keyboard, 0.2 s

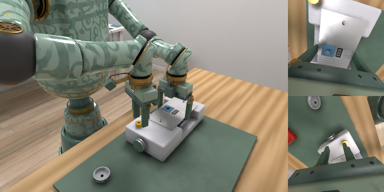R -9 376 500, 0 100 1, -51 -1 86, 42. L 110 426 616, 0 100 0, 78 0 -62, 106. Base. Camera 513, 0 51 86, 100 0 0

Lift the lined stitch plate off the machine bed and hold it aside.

R> w1 e11 L> r8 w1 x11
